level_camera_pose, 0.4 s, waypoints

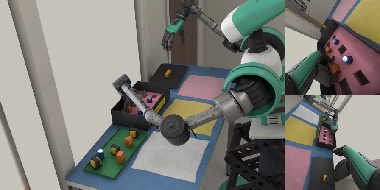R 129 627 1628, 0 100 0, -74 0 -68, 96, tips 15 -12 123, 21 106 124, 4 106 125, -13 107 122, -28 104 102. L -131 801 1315, -25 96 12, -40 1 -92, 24, tips 15 -19 124, 16 -74 126, 6 -43 74, -10 -41 65, -21 -39 59. Base. Camera 849, -4 49 87, 100 8 0
R532657657500600500426500432096t500500500i500500500m500500500r500500500l500500500 L467700579475596512460501408024t500500500i500500500m500500500r500500500l500500500 B500500500

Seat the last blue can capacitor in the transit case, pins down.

L467685576475596510464501407024r500501501
